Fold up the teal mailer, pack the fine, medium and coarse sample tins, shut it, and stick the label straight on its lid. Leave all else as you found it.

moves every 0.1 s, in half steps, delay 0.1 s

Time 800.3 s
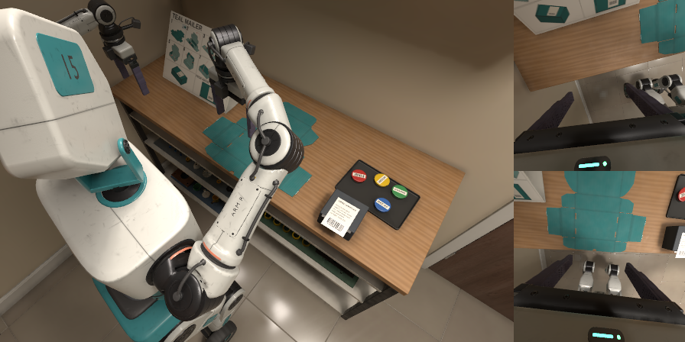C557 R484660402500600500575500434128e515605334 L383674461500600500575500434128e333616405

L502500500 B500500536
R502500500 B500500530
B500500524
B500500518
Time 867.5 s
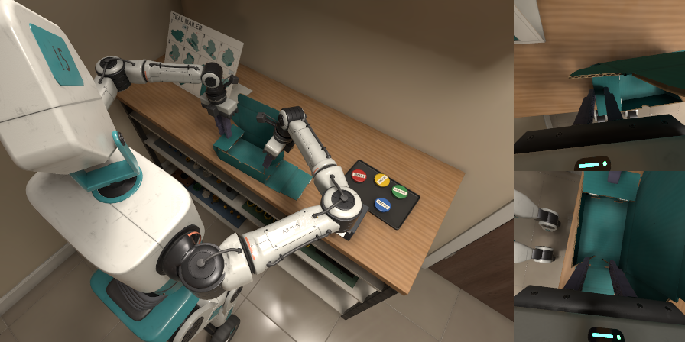C557 R515710401479597516555498584048e551643319 L472709430505600497583495445022e394637430

L500514498
R498508500
hold
hold
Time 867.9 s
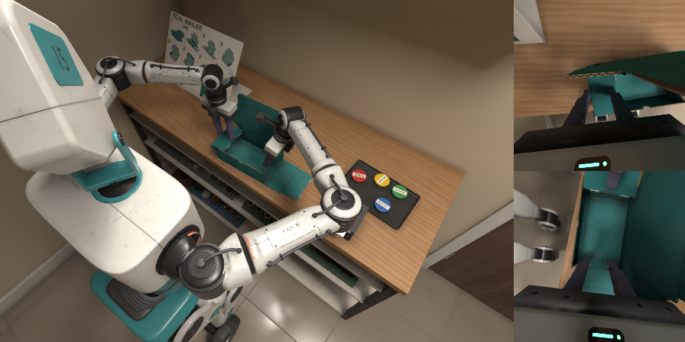C557 R515710402479597516555498584048e551643319 L472710430505600497583495445046e394637430

R500510500 L500508500500498500492
R500516500498498502500 L498506502502498506500
R502522500496498502500 L498506502505498510500
R502528500
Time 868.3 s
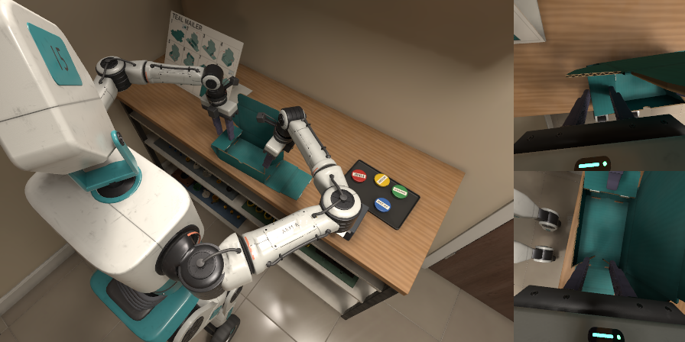C557 R514711402478596515554499584048e551643320 L472709430502600499584498446046e396637430

R502534500496500500506 L498510502500498502500
R502536500 L498512502491500491500
R502536500 L498514502482500477500
L502516500478500469500
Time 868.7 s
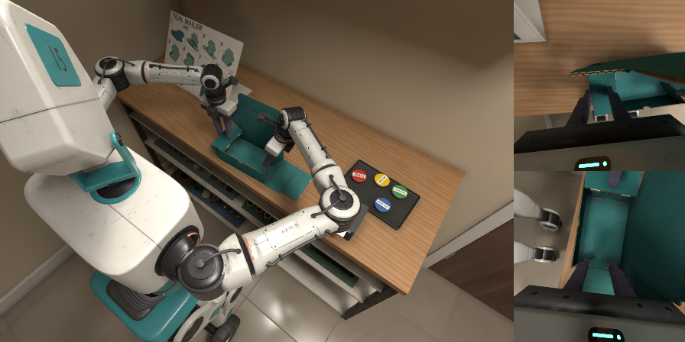C557 R514711402478596515554499584053e551644320 L471709431510599494584488447039e390639431

R506538496 L504520498478500469500
L508520493478500469500
L509524491478500467500e440534496
L511526489476500468500
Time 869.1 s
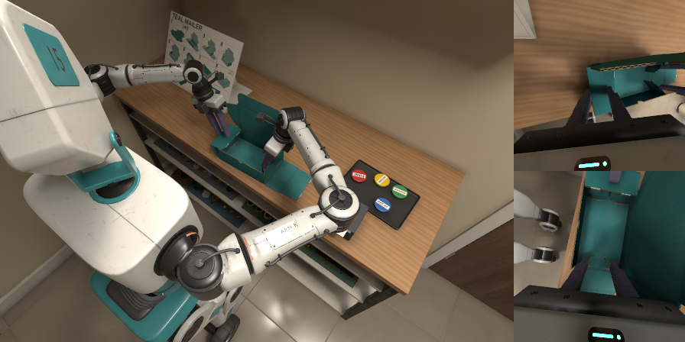C557 R514711402478596515554499584053e551644320 L470709431532593480578462450039e375645431

L513526487476500470500
L523526480480500475500
L528526474487500485500
L532530472494500494503
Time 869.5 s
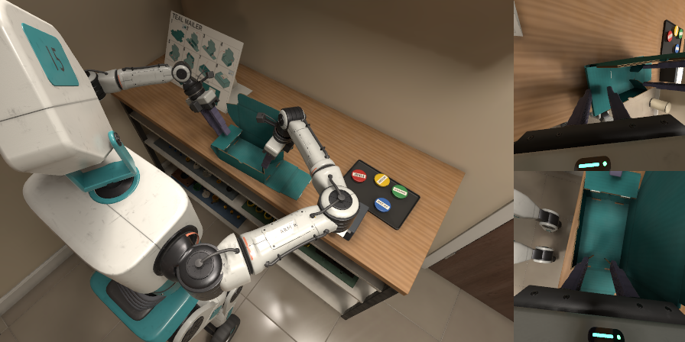C557 R514711402478596516554499584053e551644320 L472707430548583471570444455037e368649429

L530536472
L523540478498502504503
L513542485
L507542487
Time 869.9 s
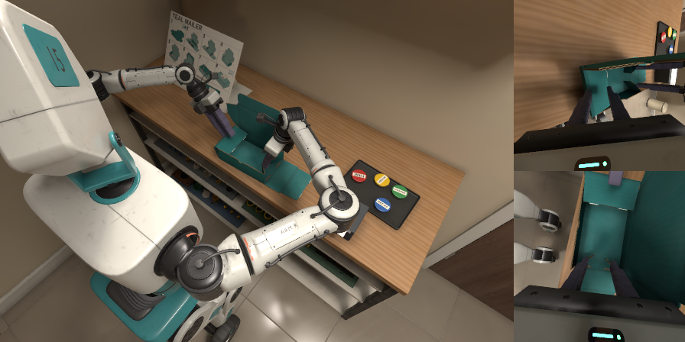C557 R514711402477596516554499584054e551644320 L476706427547583471570444455039e372649430

hold
hold
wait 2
L498524494
L490504499494500500500
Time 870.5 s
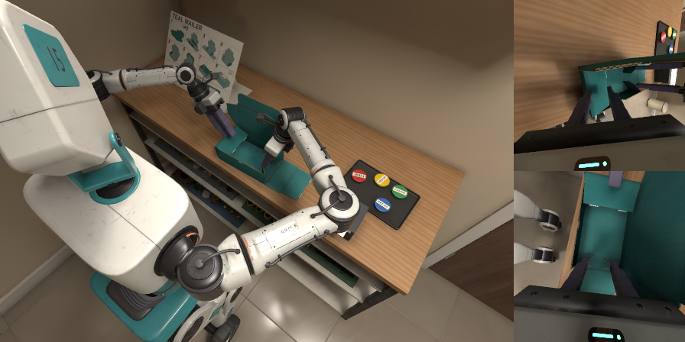C557 R514711402477596516554499584054e551644320 L476706427547583471570444455039e372649430

L476494508491500493500
R508536495 L463488523491500487494
L450492537489500485500
L445508540489500485492
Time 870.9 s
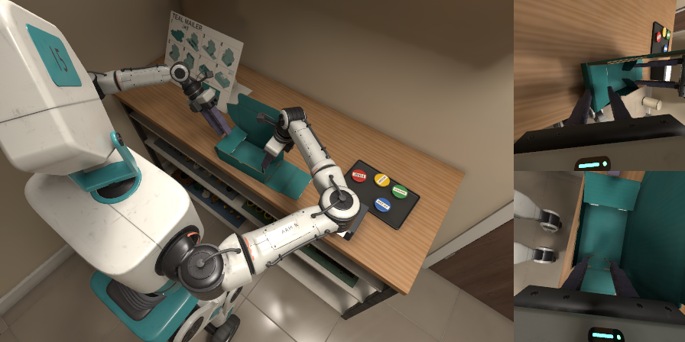C557 R514711402477596515554499584053e551644320 L470703430553578466566438458040e362651428

R508536495 L452528535489500483500e455520483
L462540531489500485500e469520486
L479530517493500490500
L496512506
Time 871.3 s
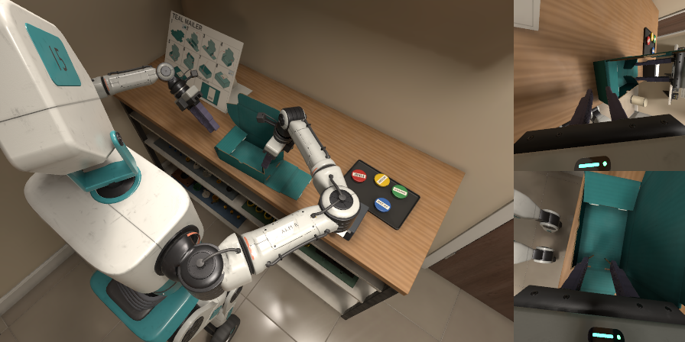C557 R514711402477596515554499584053e551644320 L459709437562568460558427464032e354655424

hold
hold
hold
hold
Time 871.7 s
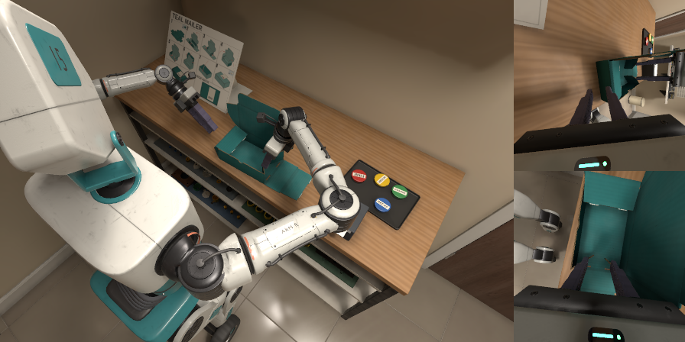C557 R514711402477596515554499584053e551644320 L459709437562568460557426463032e354656424

L502506504
L504506504
hold
hold
L502504502498500500500
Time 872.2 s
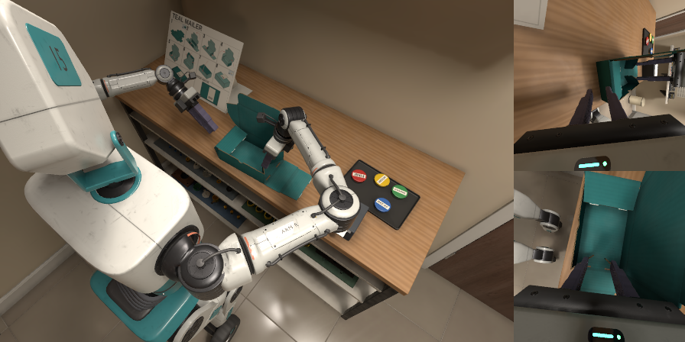C557 R514711402477596515554499584054e551644320 L460710437562568460557426463032e355656425

hold
L520504493502500506506
L551504477509502517500
R508534495496502498509 L566504465514502523508
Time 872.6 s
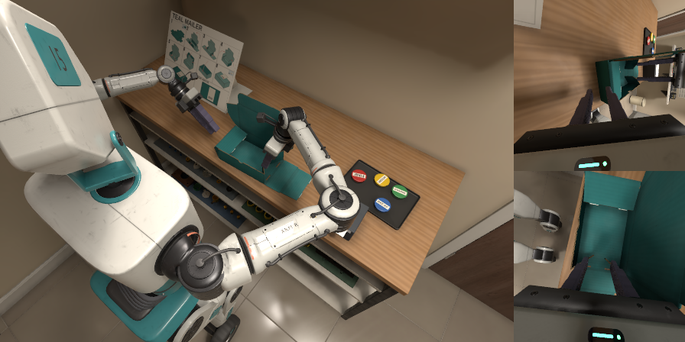C557 R514711402477596515554499584054e551644320 L464710434558572462561431461032e359655426

L558506468516500525500
R508532495 L541506477513500519500
R510530495 L527506486509500513500
L516506493
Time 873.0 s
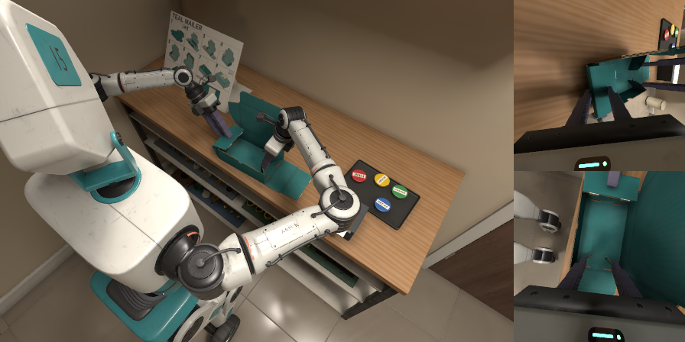C557 R514711403477596516554499584061e551644320 L474710428546583469570445455040e370651430

L508502497500500502500
L506502500500500502500
L512502497502500506500e516490503
L514502495505500508500e522482504
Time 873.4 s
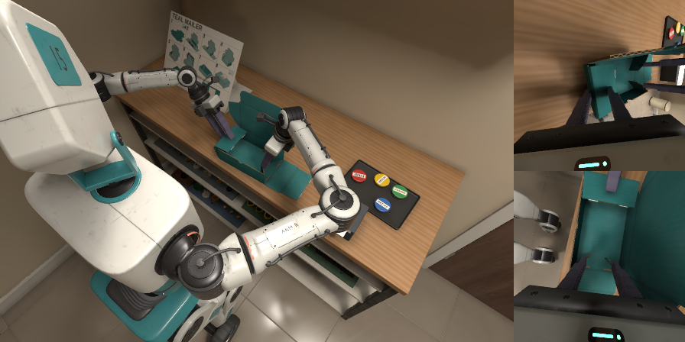C557 R514711403477596516554498584062e551644320 L475710427544585471572447454040e373650430

L514504495505500508500e518488503
L510504495
L506504500502500502500
hold
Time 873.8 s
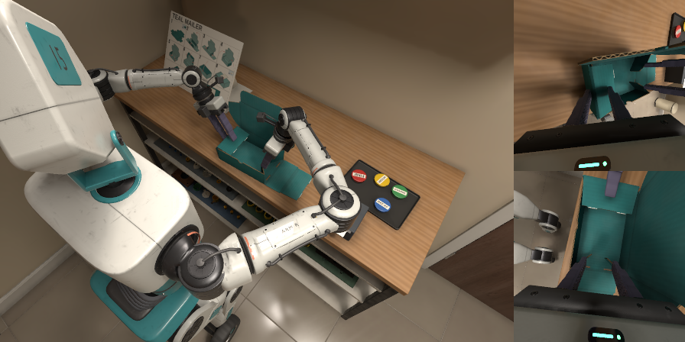C557 R514711403477596516554498584062e551644320 L477710426540588473573452452040e376648430

hold
hold
R507532489 L508506497507500514504
L510510495516500527500
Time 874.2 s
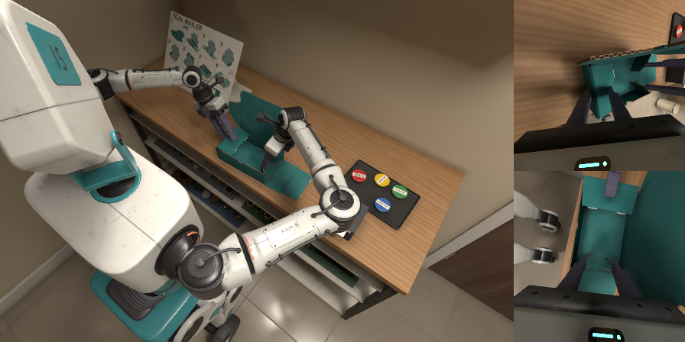C557 R514711403477596516554498584061e551644320 L477711426537590475575456451040e378647431

R507532489 L510514495518500531500
L506520500518498531500
R507532489 L504526502518500529500
L502528502518500527489
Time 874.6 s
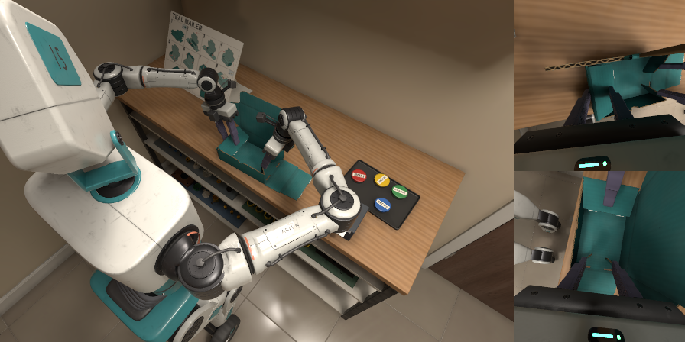C557 R513711402477596517554498584062e551644320 L478714426515598489583482447044e393642430

L498528504515500521500
L494528506511500515490e532494494
L491526509507500512500e520496495
L491520509505500510472
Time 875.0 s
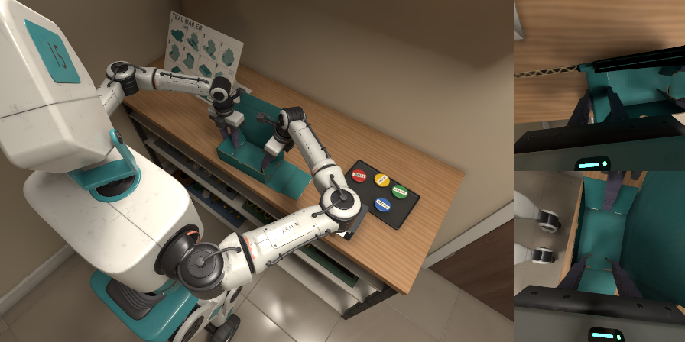C557 R513711402477596517554498584061e551644320 L476719426502600498584498446033e401640429

L493512509
L495502508
L494500506
L496498504
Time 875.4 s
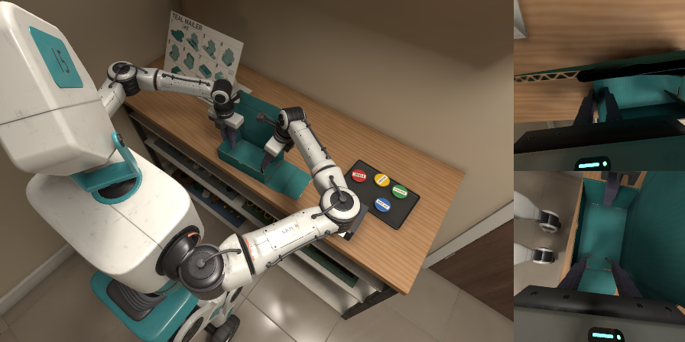C557 R513711402477596516554498584061e551645320 L475721428500600499584500446009e401641429

hold
L500498504
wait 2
R505492492492504499460
R499458492492506503460
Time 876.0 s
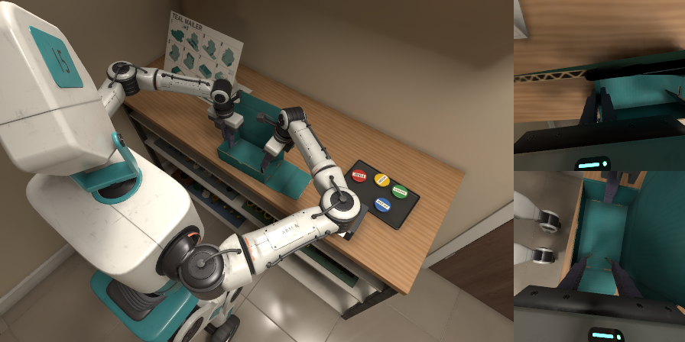C557 R514710402477596516554499584061e551644320 L475721428499600499584500445009e401641429

R486450497495514512460
R474464496493524519460 L500498498
R470480494492528523460
R470484496492524523500
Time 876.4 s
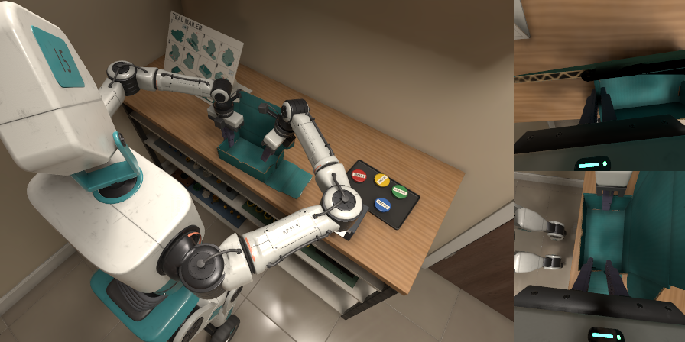C557 R510702401469594514564509576023e552643319 L475720428499600499584500446009e401640429

R482490497495514514500
hold
hold
hold
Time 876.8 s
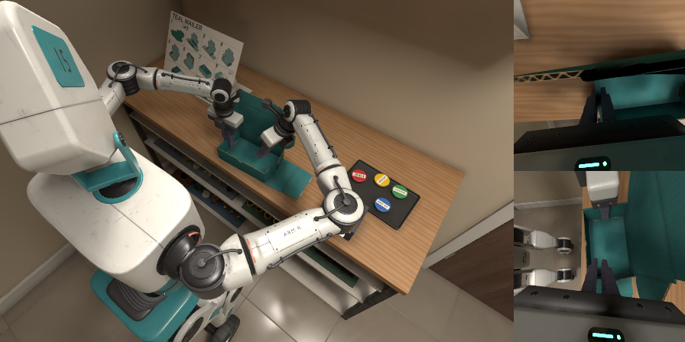C557 R507700400462592515570518569000e552643318 L475720428499600499584500446009e401640429

hold
hold
R486492501499512510500
R474484500495524518500e507500487
R470486502494528522500e505500490
